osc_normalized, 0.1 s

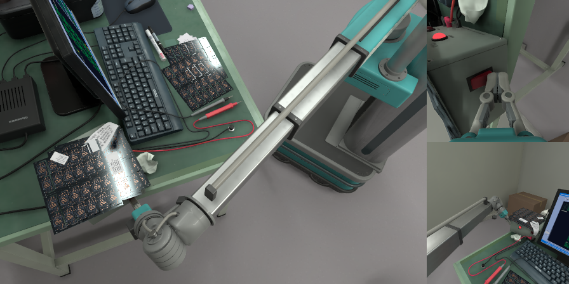R 344 953 799, 72 -28 -63, -59 23 -78, 0. Camera 100 1078 1610, 20 -41 -89, -84 -55 7

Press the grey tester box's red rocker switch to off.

[0.000, 0.000, 0.000, 0.002, 0.004, -0.004, 1.00]
